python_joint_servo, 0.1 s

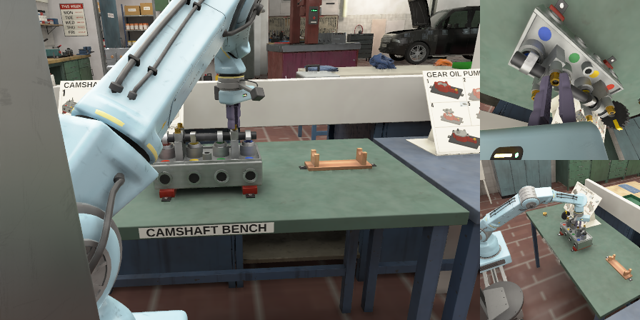R joints 36 50 38 69 -54 83 -74, 658 -189 180, 0 0 -100, -79 62 0, 12. Torso joints 503. Base. Camera -208 -170 395, 94 -4 -34, -5 -100 -2
arm.servo_j([0.631, 0.877, 0.657, 1.205, -0.940, 1.448, -1.300])
arm.gripper.move(0.012)
torso.move(0.503)
base.move(0.000, 0.000, 0.000)

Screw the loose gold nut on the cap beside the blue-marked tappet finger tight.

arm.servo_j([0.593, 0.862, 0.583, 1.196, -0.876, 1.432, -0.882])
arm.gripper.move(0.006)
